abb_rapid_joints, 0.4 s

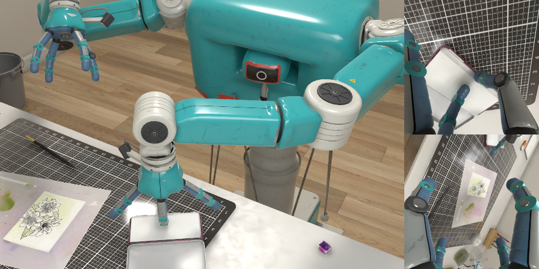R joints 55 65 0 123 85 -98 67, 472 -279 206, 54 37 -76, 84 -28 46, 124, tips 0 -69 124, 68 0 123, 0 68 123, -68 0 123. L joints 97 17 -65 54 -95 96 -89, 568 16 34, -2 -1 -100, -82 -58 2, 14, tips 0 14 123, 92 0 112, 0 -13 122, -96 0 108. Torso joints 250. Camera 1056 403 662, -69 -42 -59, -52 86 -1
T_ROB_R: MoveAbsJ [54.9,65.0,-0.2,123.0,84.8,-98.0,67.0], vmax, fine, tool0;
T_ROB_R: g_MoveTo 123.9;
T_ROB_R: Set_thumb [0.0,-69.0,123.6];
T_ROB_R: Set_index [68.3,0.0,123.4];
T_ROB_R: Set_middle [0.0,68.4,123.4];
T_ROB_R: Set_ring [-68.4,0.0,122.9];
T_ROB_L: MoveAbsJ [97.1,17.4,-64.5,53.8,-95.1,96.3,-89.4], vmax, fine, tool0;
T_ROB_L: g_MoveTo 13.6;
T_ROB_L: Set_thumb [0.0,14.0,123.3];
T_ROB_L: Set_index [92.0,0.0,112.2];
T_ROB_L: Set_middle [0.0,-12.9,122.5];
T_ROB_L: Set_ring [-96.2,0.0,108.4];
Set_torso [250.0];

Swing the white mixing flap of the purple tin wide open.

T_ROB_R: g_MoveTo 124.8;
T_ROB_R: Set_index [68.7,0.0,123.3];
T_ROB_R: Set_middle [0.0,68.7,123.3];
T_ROB_R: Set_ring [-68.3,0.0,122.9];
T_ROB_L: MoveAbsJ [97.2,17.3,-64.6,52.4,-95.2,96.1,-90.7], vmax, fine, tool0;
T_ROB_L: g_MoveTo 32.3;
T_ROB_L: Set_thumb [0.0,20.6,123.3];
T_ROB_L: Set_index [96.0,0.0,108.3];
T_ROB_L: Set_middle [0.0,-26.1,123.6];
T_ROB_L: Set_ring [-96.0,0.0,107.8];
